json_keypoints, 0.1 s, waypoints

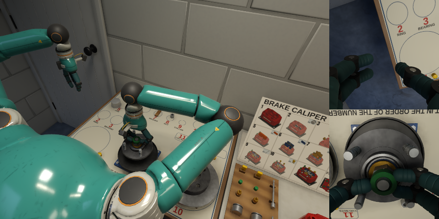R 327 -71 125, -3 -2 -100, -2 100 -2, 23, tips 0 -22 128, 12 18 129, -12 17 129. L 416 304 210, 0 0 -100, -34 -94 0, 30, tips 0 24 146, 12 -23 146, -12 -23 147. Base. Camera -42 -337 710, 68 29 -67, 43 -90 5
{"right": {"points": [330.2, -68.6, 245.4, 327.5, -91.9, 125.8, 326.6, -49.1, 125.1], "thumb": [0.0, -22.4, 127.6], "index": [11.5, 18.3, 128.9], "middle": [-11.5, 16.8, 128.5]}, "left": {"points": [416.7, 303.9, 330.3, 407.8, 281.0, 210.3, 424.9, 327.6, 210.4], "thumb": [0.0, 24.2, 145.6], "index": [11.5, -22.6, 146.3], "middle": [-11.5, -22.5, 146.6]}, "base": [0.0, 0.0, 0.000]}

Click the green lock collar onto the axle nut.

{"right": {"points": [330.2, -68.5, 245.4, 327.3, -84.8, 125.7, 326.7, -57.0, 125.2], "thumb": [0.0, -21.7, 127.2], "index": [11.5, 17.0, 127.7], "middle": [-11.5, 15.5, 127.4]}, "left": {"points": [416.4, 303.5, 331.2, 407.6, 280.8, 211.1, 424.9, 326.6, 211.2], "thumb": [0.0, 24.3, 145.5], "index": [11.5, -22.0, 146.3], "middle": [-11.5, -23.4, 146.5]}, "base": [0.1, -0.3, 0.000]}
